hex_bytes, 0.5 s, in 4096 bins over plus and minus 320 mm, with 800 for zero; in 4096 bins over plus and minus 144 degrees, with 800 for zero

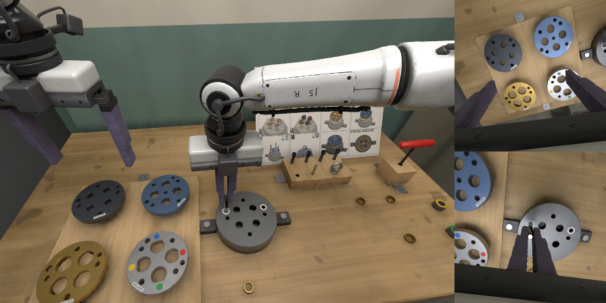R -3 407 285, 0 100 0, 99 0 12, 8. L -247 273 276, 0 100 0, 100 0 -4, 128. Base. Camera 501, 0 68 73, 100 0 0

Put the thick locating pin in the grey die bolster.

7FC8068A0800800800FFF800800800800800800000800800800
